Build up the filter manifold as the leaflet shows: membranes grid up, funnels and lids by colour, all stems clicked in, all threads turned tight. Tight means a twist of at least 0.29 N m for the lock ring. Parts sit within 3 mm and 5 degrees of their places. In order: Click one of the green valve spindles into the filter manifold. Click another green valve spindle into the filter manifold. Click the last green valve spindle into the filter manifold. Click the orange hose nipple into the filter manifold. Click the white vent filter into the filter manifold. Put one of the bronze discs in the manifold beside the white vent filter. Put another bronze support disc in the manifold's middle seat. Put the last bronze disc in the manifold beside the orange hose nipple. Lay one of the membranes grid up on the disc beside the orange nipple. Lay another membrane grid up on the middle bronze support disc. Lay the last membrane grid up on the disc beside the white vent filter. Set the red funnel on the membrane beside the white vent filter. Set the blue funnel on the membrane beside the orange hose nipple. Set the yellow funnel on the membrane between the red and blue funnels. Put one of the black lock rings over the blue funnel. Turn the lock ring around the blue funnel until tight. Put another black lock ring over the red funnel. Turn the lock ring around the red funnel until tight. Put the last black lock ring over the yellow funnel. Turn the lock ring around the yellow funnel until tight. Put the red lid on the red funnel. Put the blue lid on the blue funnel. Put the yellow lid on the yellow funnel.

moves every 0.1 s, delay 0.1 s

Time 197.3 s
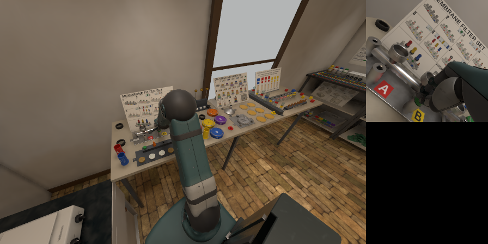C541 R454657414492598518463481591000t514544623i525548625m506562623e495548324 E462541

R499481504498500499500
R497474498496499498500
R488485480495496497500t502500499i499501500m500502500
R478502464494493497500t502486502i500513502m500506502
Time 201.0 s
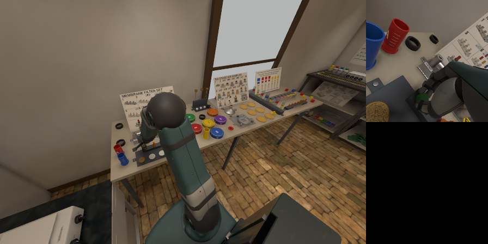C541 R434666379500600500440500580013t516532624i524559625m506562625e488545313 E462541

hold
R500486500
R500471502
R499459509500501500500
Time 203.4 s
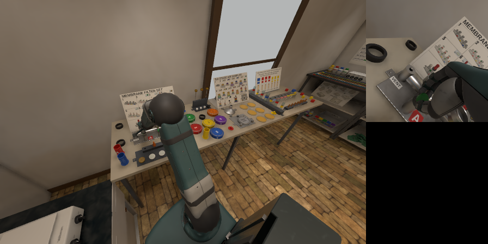C541 R429656403493599511446487583013t516532624i524559625m506561625e487549320 E462541

R500500500
hold
Rt500516495i499492497m500492497
R500502500
R500503500t500511497i499495498m500494498
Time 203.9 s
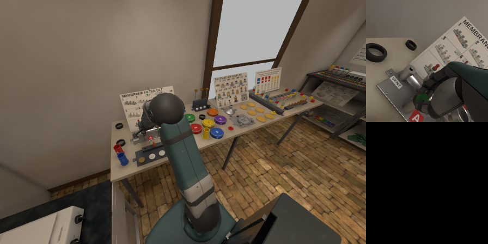C541 R429657403493599511446487583013t516532624i524559625m506561625e487549321 E462541

R500503500t500504499i499499500m500498499
Rt500499500i500501500m500501500
Rt500497500i500503500m500504500
Rt500497500i500504500
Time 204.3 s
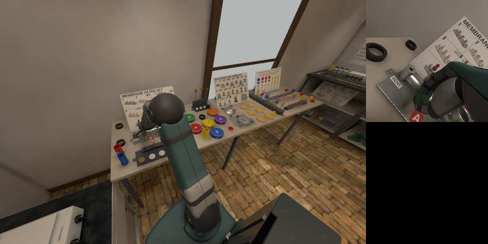C541 R429657403493599511446487583015t516530624i524559625m506561625e487549321 E462541

Rm500504500
Rt500499500m500505501
R499502501t500501500
R499501501t500498500i500505500m500509501
R500495499502500502500m500510501
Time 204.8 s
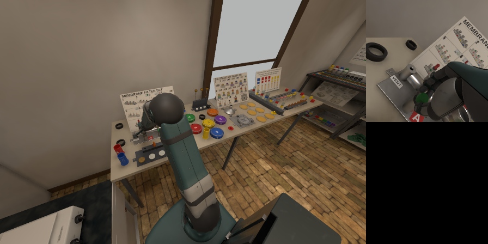C541 R429657403493599511446487583020t516527624i524563625m506561624e487549321 E462541

R501490498505500503500t499506500i500495500m500505502
R501490498t500506500i500495500m501503501
R500495498501500501500t500506500i500494500m501500500
Rt500505500i500494500
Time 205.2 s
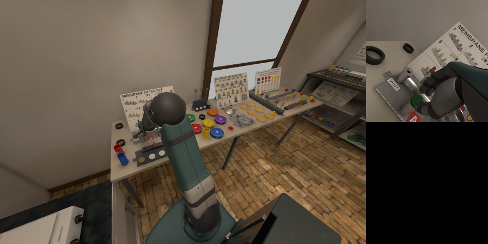C541 R429654402490598516446481582019t515531624i524562626m506568626e488547319 E462541

R500500500t500505500m500501500
R499502501i500494500
R499504502t500505500i500494500
R499506502t500504500i500494500
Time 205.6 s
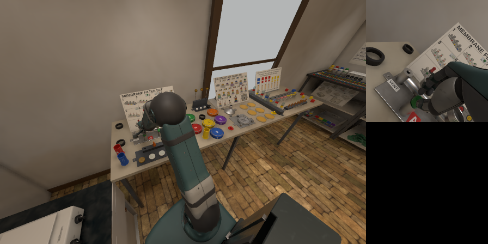C541 R429654402490598516446481582011t515536625i524557626m507568625e488547319 E462541

R499507502t500504500
R499508501t500505500
R500510500t500504499i499496499m500498500
R500513501t501508497i499494498m500495499
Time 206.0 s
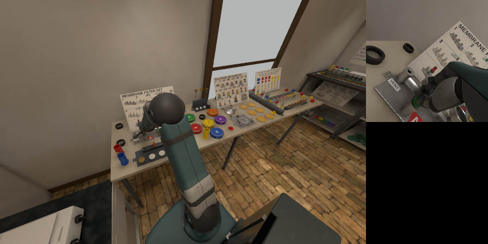C541 R428656403489598516446481582005t515540625i524551626m507568625e487549320 E462541

R499515502t501511495i498492497m500493498
Rt501511495
R499514503
Rt502511496
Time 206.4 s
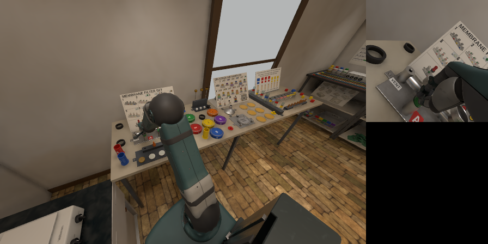C541 R428657403489598516446480582000t514542623i524549625m507562624e486549322 E462541

hold
R500511503
R500504503
R500495503499500499500
R499485504498500498500
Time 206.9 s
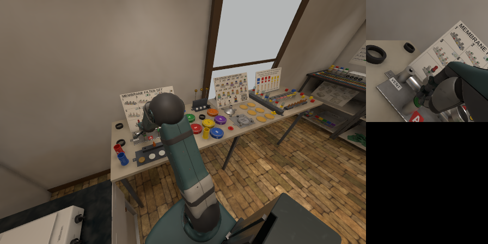C541 R429656403490598516446481582000t515542623i524549625m507561623e487549320 E462541

R500478502496500497500i498495498
R506477495495500497500t502501499i499501499m500503500
R513481488495501497500t501487502i500512501m500507502
R522492480495502497500t501478502i500520500m500510502
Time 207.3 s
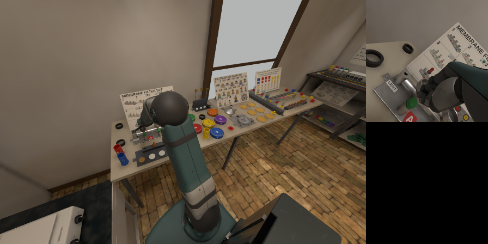C541 R431648401494599510446488583000t514544622i524550625m507562623e490546316 E462541

R529503474494502496500t501480502i501521502
R531509472494502496500i500512500
R529511474495502497500t500495500
R524512480496502498500
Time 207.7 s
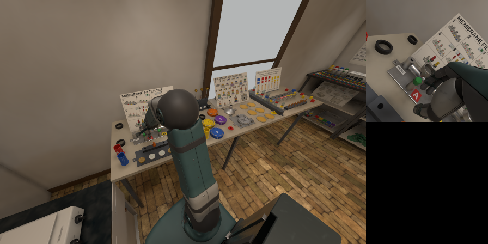C541 R442649390498600502448497586032t515524624i524571626m507571625e496541309 E462541

R517512487
R509507494
R503503498500500500500
hold
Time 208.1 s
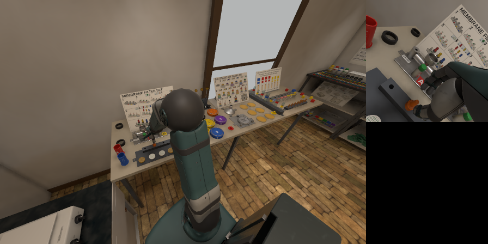C541 R448653385500600500450500587033t515523624i524571626m507571625e498539307 E462541

hold
R500508501t500502500i500498500
R501516501t500506499i500496499m500497499
R501522501t500501500i500498500m500499500
